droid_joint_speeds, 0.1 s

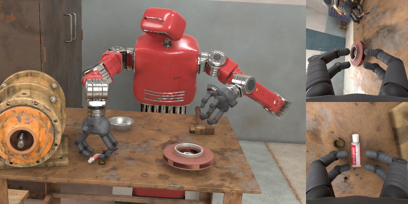R joints 118 10 -60 27 61 -99 117, 833 -224 4, 0 0 -100, -23 -97 0, 34, tips 19 -25 131, 18 25 130, -18 25 130, -18 -25 131. L joints 78 53 -34 120 71 -49 23, 697 144 133, 63 -68 -37, -48 4 -88, 30, tips 18 23 130, 18 -23 130, -18 -23 130, -18 23 130. Torso joints 15. Camera 2022 -14 561, -96 -2 -28, -4 100 5

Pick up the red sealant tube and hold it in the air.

[-0.04, 0.03, 0.01, 0.06, 0.00, 0.01, 0.02, 0.74, 0.000, 0.000, 0.000, 0.000, 0.000, 0.000, 0.000, 0.000, 0.000, 0.000, 0.000, 0.000, 0.00, 0.00, 0.00, 0.00, 0.00, 0.00, 0.00, 0.77, 0.000, 0.000, 0.000, 0.000, 0.000, 0.000, 0.000, 0.000, 0.000, 0.000, 0.000, 0.000, 0.000]
